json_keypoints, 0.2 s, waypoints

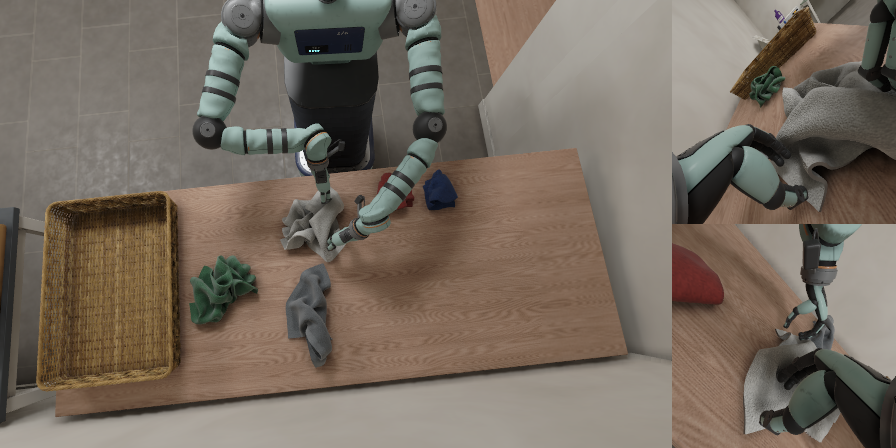R 474 -38 37, 2 0 -100, 100 5 2, 39, tips 13 13 104, 18 65 105, 3 65 105. L 641 1 36, 1 -3 -100, -44 90 -3, 38, tips 13 -14 105, 18 -65 106, 3 -64 105. Base. Camera 816 -5 1186, -20 0 -98, 5 100 -1
{"right": {"points": [471.1, -38.3, 157.3, 444.5, -39.5, 36.6, 503.7, -36.6, 38.1], "thumb": [12.8, 13.3, 104.5], "index": [18.0, 65.3, 105.4], "middle": [3.4, 65.2, 105.1]}, "left": {"points": [639.7, 4.6, 155.5, 628.2, 27.0, 34.7, 653.4, -24.7, 36.5], "thumb": [12.9, -14.4, 104.6], "index": [17.8, -64.6, 105.6], "middle": [3.1, -64.5, 105.4]}, "base": [0.0, 0.0, 0.000]}

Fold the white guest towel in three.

{"right": {"points": [471.2, -38.5, 145.7, 444.6, -39.6, 25.0, 503.8, -36.6, 26.5], "thumb": [12.7, 13.6, 104.5], "index": [18.0, 65.1, 105.4]}, "left": {"points": [640.3, 3.3, 143.6, 629.0, 25.8, 22.8, 654.2, -25.9, 24.5], "thumb": [12.8, -13.9, 104.6], "index": [17.8, -64.4, 105.5], "middle": [3.1, -64.4, 105.5]}, "base": [-0.1, -0.2, 0.000]}
